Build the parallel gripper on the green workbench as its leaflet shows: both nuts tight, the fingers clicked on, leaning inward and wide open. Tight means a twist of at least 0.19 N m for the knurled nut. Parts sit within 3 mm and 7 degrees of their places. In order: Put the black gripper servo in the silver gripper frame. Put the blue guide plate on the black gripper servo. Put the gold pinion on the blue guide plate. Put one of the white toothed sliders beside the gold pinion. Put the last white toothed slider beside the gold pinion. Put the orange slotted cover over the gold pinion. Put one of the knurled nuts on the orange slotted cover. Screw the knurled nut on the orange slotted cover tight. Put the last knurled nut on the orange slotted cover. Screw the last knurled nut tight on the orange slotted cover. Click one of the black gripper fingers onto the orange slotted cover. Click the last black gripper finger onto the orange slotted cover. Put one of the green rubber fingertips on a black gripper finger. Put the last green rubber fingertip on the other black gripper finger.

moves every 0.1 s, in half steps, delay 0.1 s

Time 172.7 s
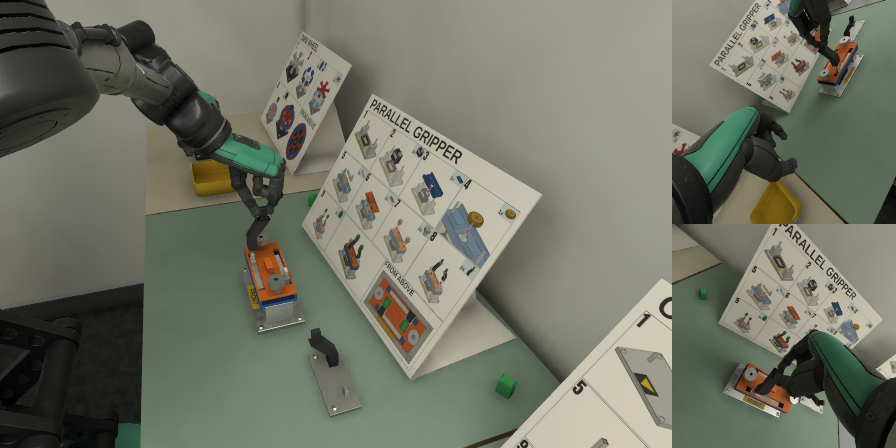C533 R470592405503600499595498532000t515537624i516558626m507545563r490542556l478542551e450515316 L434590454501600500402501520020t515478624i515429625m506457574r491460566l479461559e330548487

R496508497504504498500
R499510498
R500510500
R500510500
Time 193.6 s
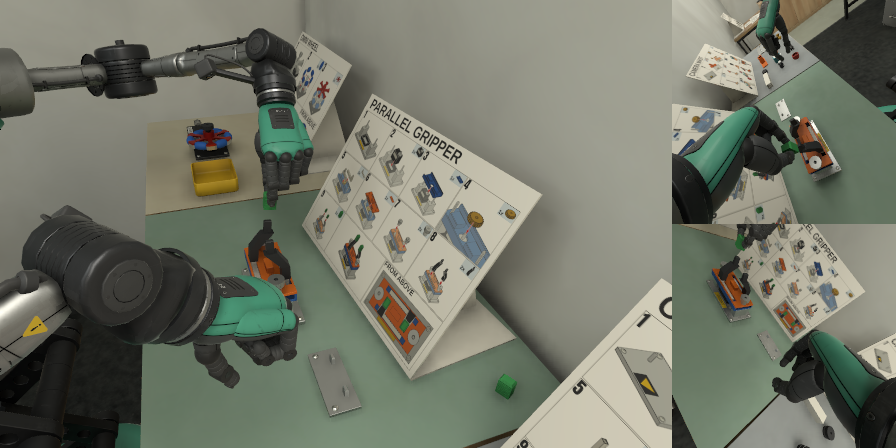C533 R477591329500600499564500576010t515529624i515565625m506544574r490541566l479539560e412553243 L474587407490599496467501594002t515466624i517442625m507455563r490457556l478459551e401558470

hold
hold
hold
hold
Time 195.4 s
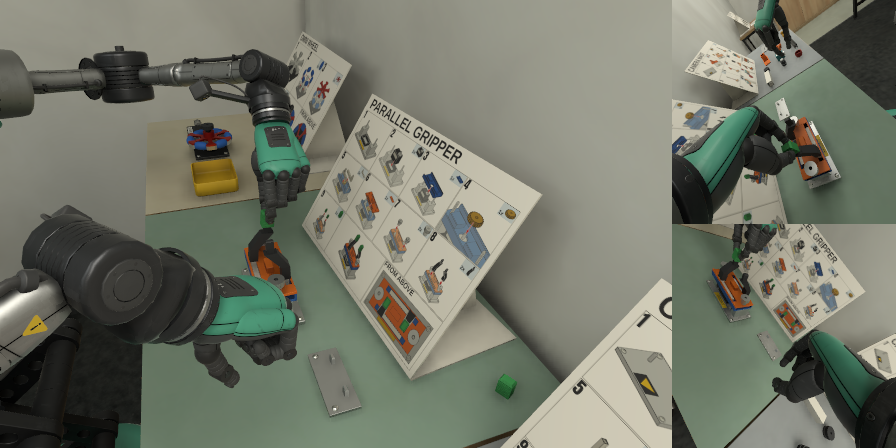C533 R477591329500600499564500576010t515529624i515565625m506544574r490541566l479539560e412553243 L473593405492599492462504593002t516466624i517442625m507455563r489457556l478458551e399560472

L498510501
L498510501
L498512501
L499510498
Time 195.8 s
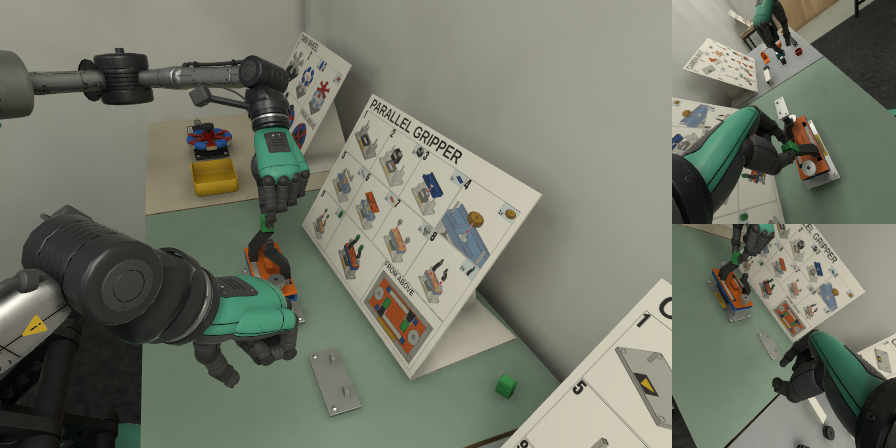C533 R477591329500600500564500576010t515529624i515565625m506544574r490541566l479539560e412553243 L473595405492599492462504592002t516466624i517442625m507455563r489457556l478458551e398561472

hold
hold
L498504501
hold
hold
L500500500
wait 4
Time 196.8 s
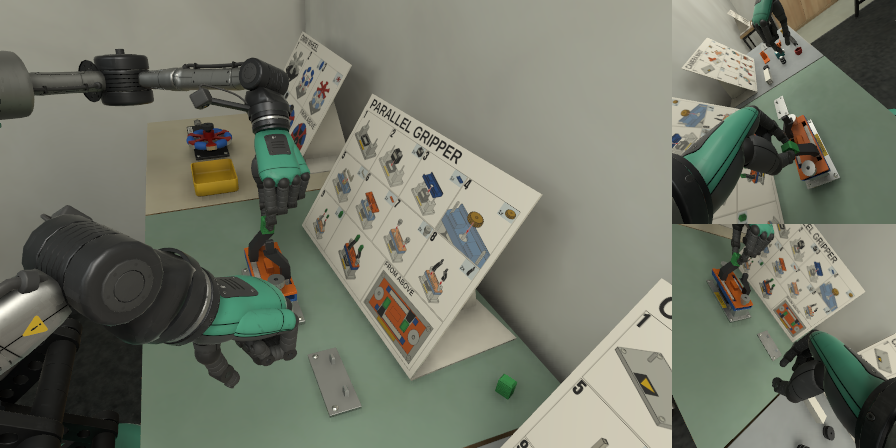C533 R477591329500600499564500576010t515529624i515565625m506544574r490541566l479539560e412553243 L473596405492599492462504592002t516466624i517442625m507455563r489457556l478458551e398562472

hold
L497500499501500497500
L495498498501500493500
L490498498502500490500
L489498496504500489500
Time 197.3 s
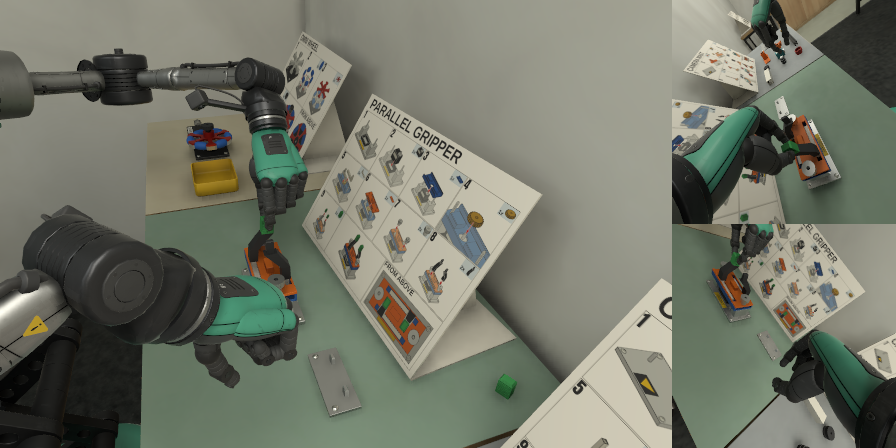C533 R477591329500600500564500576010t515529624i515565625m506544574r490541566l479539560e412553243 L472596405495600493462504592002t516466624i517442625m507455563r489457556l478458551e397562472

L489498496504500489500
L489498496504500489500
L491498495504500489500
L492498497503500492500
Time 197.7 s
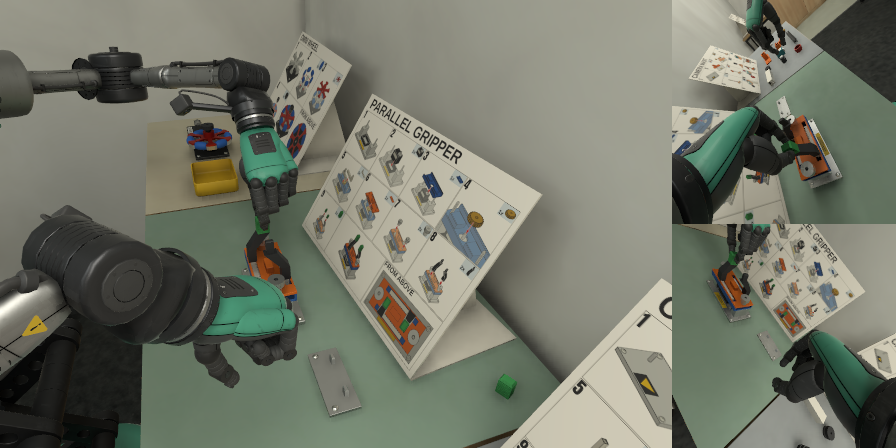C533 R477591329500600500564500576010t515529624i515565625m506544574r490541566l479539560e412553243 L470595404503600496462505592002t516466624i517442625m507455563r489457556l478458551e394561475

L493498499503500492500
L495498498503500492500
L495498498502500495500
hold
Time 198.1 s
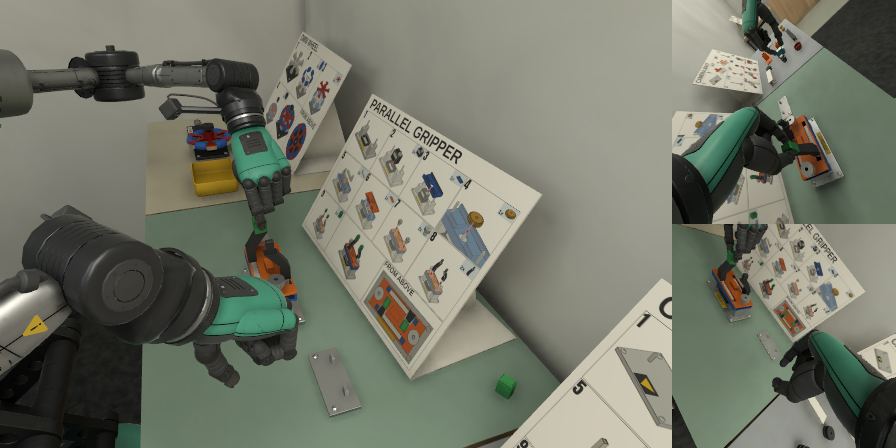C533 R477591329500600500564500576010t515529624i515565625m506544574r490541566l479539560e412553243 L469595403509600498462505592002t516466624i517442625m507455563r489457556l478458551e392561477

L500500500
hold
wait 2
L500500500
L503502501498500505500
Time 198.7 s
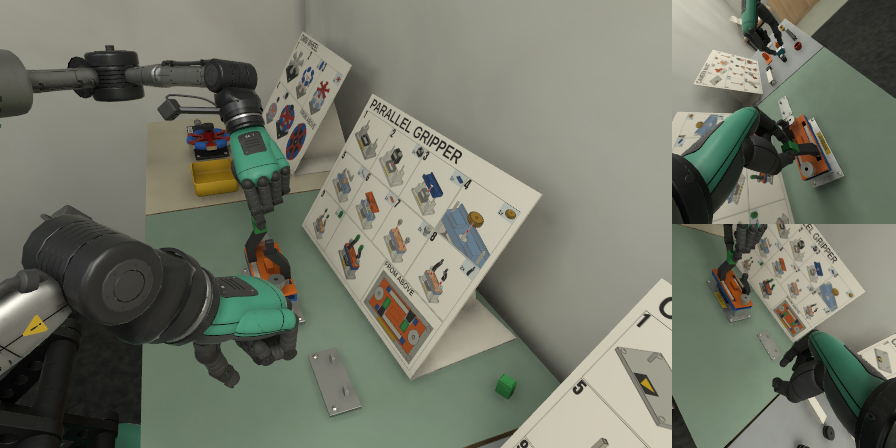C533 R477591329500600500564500576010t515529624i515565625m506544574r490541566l479539560e412553243 L469595403509600498462505592002t516466624i517442625m507455563r489457556l478458551e392561477

L505502502497500508500
L508502503497500508500t501483494i502516494
L508502503497500508500
L505502502496500506500
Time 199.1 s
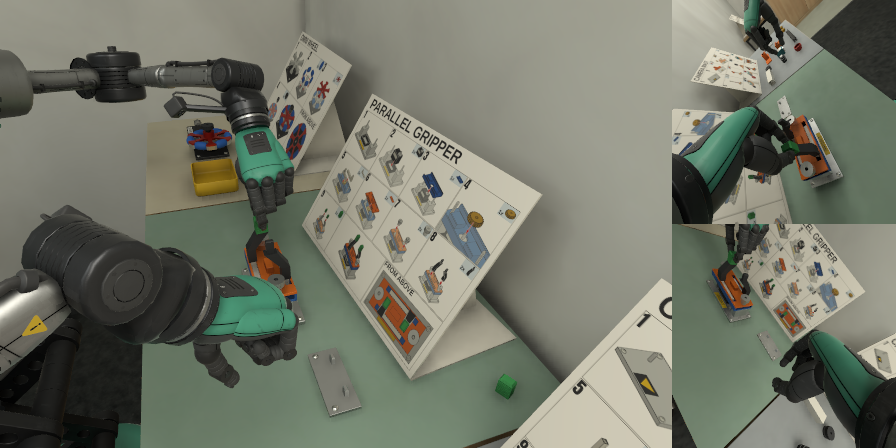C533 R477591329500600499564500576010t515529624i515565625m506544574r490541566l479539560e412553243 L470595404505600497462505592002t516466624i517442625m507455563r489457556l478458551e393561476

L503500501498500505500
hold
L500500500500500500500
hold
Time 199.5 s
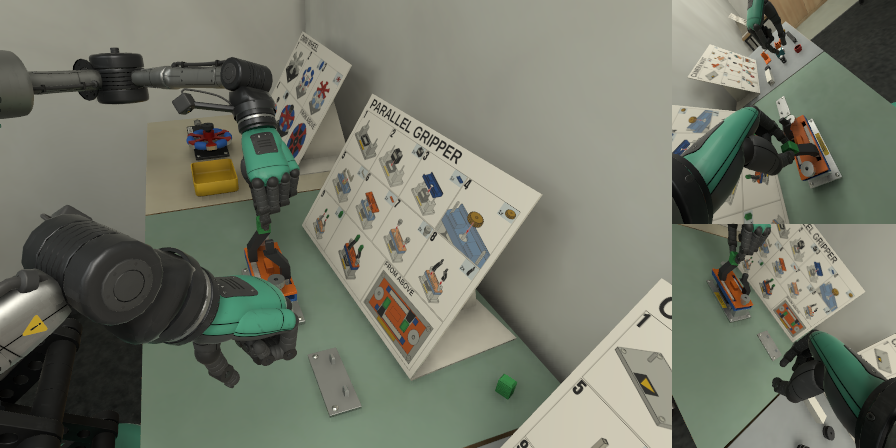C533 R477591329500600499564500576010t515529624i515565625m506544574r490541566l479539560e412553243 L471596404501600495462505592002t515466624i516442625m507455563r489457556l478458551e395562474

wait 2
R513486505t500496500i500503500 Lt502490497i502510497
R533476508499500498500 Lt500498500i500502500
R566476517496502497500 Lt500501500i500499500
R595482525496504495500 Lt500501500i500499500
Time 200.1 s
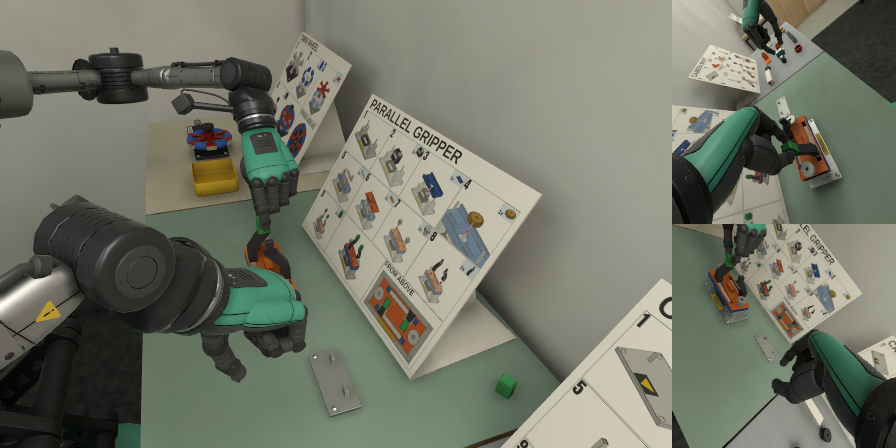C533 R480589330501600499564500577013t515527624i516566625m506544574r490541566l479539560e415550244 L471595404501600495462505592003t515466624i516441626m507455563r489457556l478458551e394562475

R613492531494504492500 Lt500502499i500498499
R620502532493504490500e577444562 Lt500502500
R622510532491504491500e575450572 Lt500505500i499494500m500501503r500502502l501501502
R621516530490504489500e572466578 L500494500t500504500i499495500m500500504r500501504l500501502
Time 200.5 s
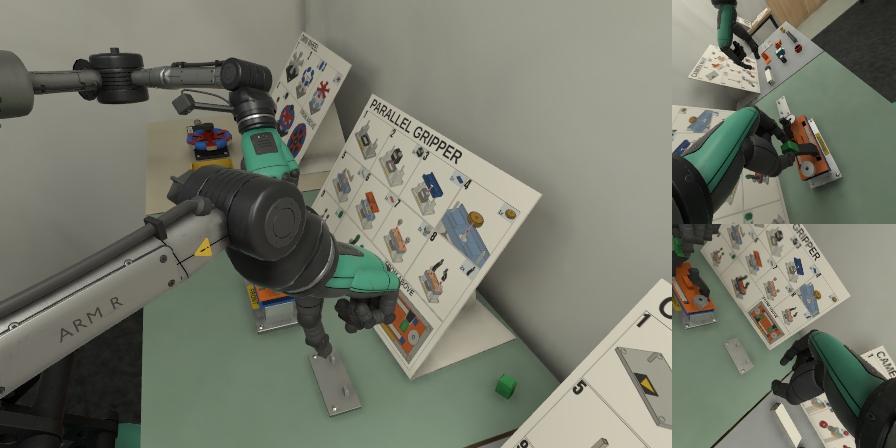C533 R503587337504600495566501575015t515526624i516567625m506544574r490541566l479539560e431538255 L471596404501600495462505592006t515468624i516439625m507455563r489457556l478458551e394562475

R620524531492504488500e567482583 L500482500i499497500m500503506r501503504l501502505
R620530531492504488500 L498466501500498500500m500501507r500501505l500501503
R617540530490504489500 L489446514500490500500m500500504r500500504l501502504
R612550530490506489500 L477434531500482500500m499499504r500500504
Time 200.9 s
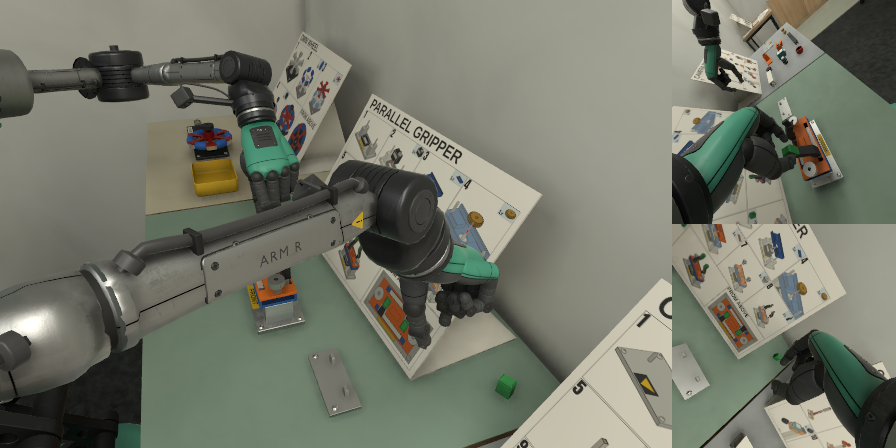C533 R529592344510599488568502573015t515526624i516567625m506544574r490541566l479539560e447533274 L471592404501600495461505592011t515472624i515434625m507458569r490460561l478460555e395560475

R602562526492504488500 L463446552500470500500r500500502l501501503e445468538
R587572522493504490500 L451470568503462501500r500500502e421474548
R563574516496504491500 L445488574503458501500m500499502r500500502e408484545
R537572508496502493500 L447498573501456502500l500500501e405490538
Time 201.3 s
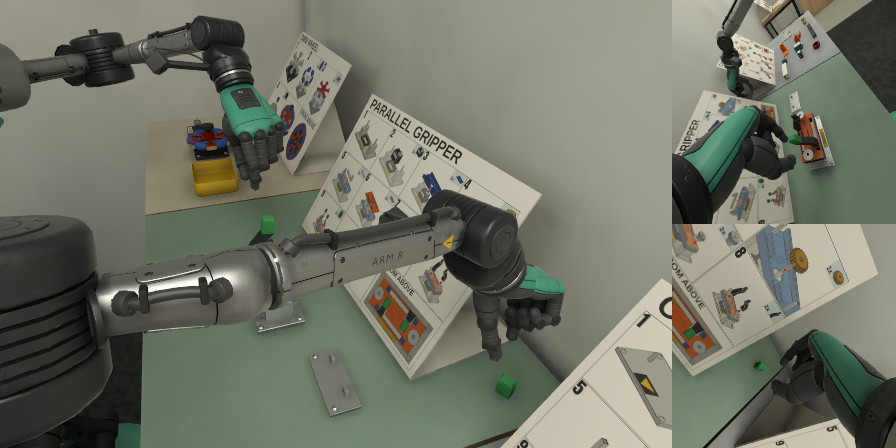C533 R551605350515597482571502571015t515526624i516567625m506544574r490541566l479539560e457543297 L463581415502600497443504582012t515472624i515434625m506457573r490460565l479461559e383554482

R519554502497500495500 L448502572501454502500
R508538498 L447508570502454504500
R504518498 L447510570504454503500
L447516570503456501500
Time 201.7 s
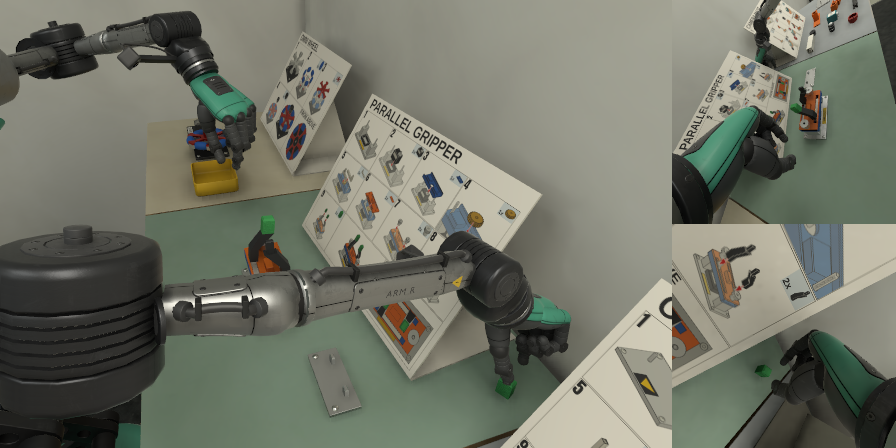C533 R557617351517597481571502570015t515526624i516567625m506544574r490541566l479539560e459551306 L452582431502600498418503558012t515472624i515434625m506456574r490460566l478461560e361552489

R499500498499500498500 L449518569501460502500
L452520566501464502500
L458520556501472502500
L466518545501480502500
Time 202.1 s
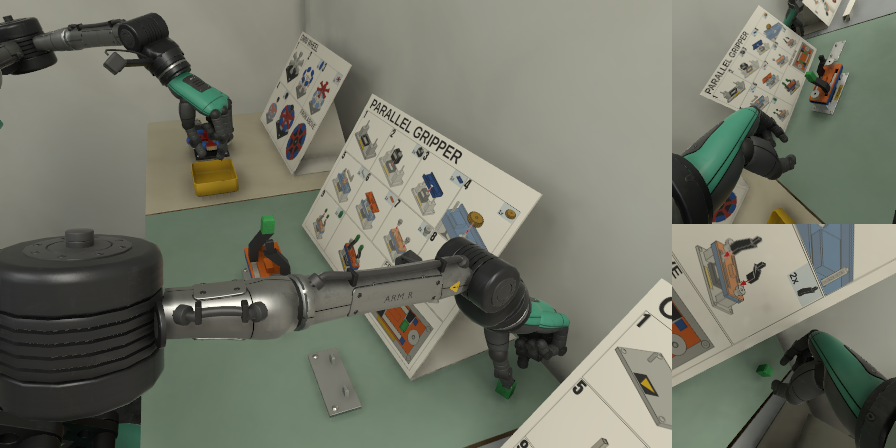C533 R557618351518596480571501570015t515526624i516567625m506544574r490541566l479539560e459552305 L441586446502600500405502530012t515472624i515434625m506456574r490460566l478461560e341550489

L476516534501490502500
L485516520501496502500
L493510508
hold
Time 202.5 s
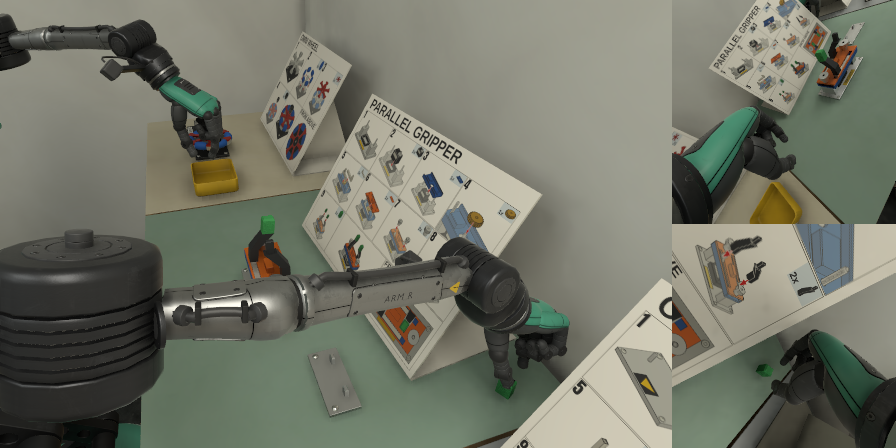C533 R557618351518596480571501570015t515526624i516567625m506544574r490541566l479539560e459552305 L435590453501600500402501520012t515472624i515434625m506456574r490460566l478461560e332549487

hold
R500508504 L500498500
R498518510
R498526510503500501500
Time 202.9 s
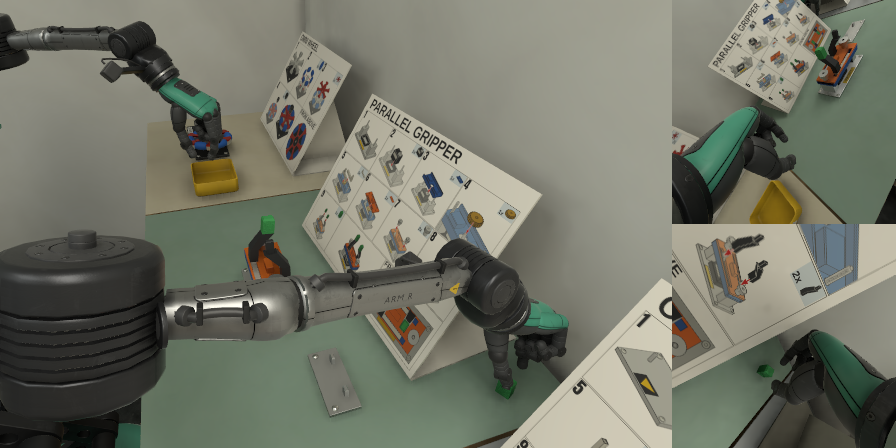C533 R557618352518596480571501570015t515526624i516567625m506544574r490541566l479539560e459552306 L435590453501600500402501520012t515472624i515434625m506456574r490460566l478461560e331549487

R500528504
R499524503
R498516501
R499506498
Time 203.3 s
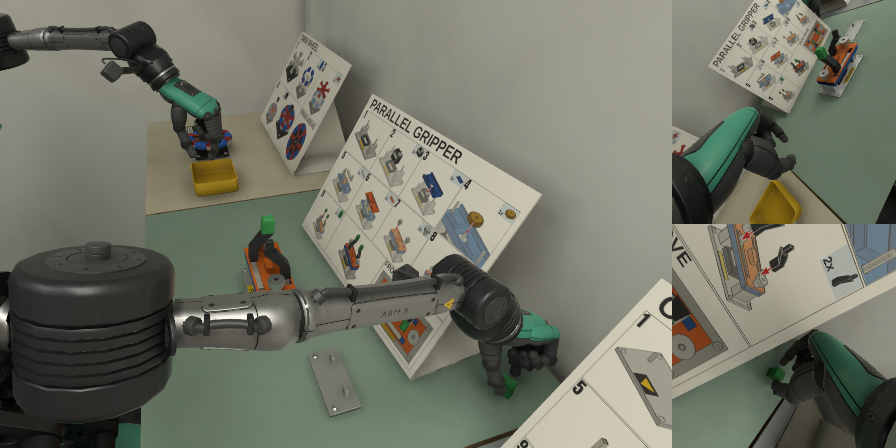C533 R556625353517597481571501570015t515526624i516567625m506544574r490541566l479539560e459556308 L435590454501600500402501520012t515472624i515434625m506456574r490460566l478461560e331549487

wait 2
R500500500
hold
Rt500502500i500499500
Rt500504500i500497500
Rt500504500
